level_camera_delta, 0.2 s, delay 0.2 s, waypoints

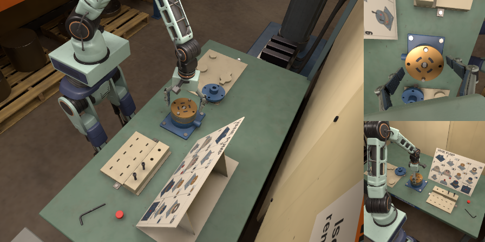R 46 832 744, 0 100 -1, -98 0 20, 125. Base. Camera 924, 3 78 62, 100 -4 0

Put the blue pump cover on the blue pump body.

R505490505500501500500 B499500500
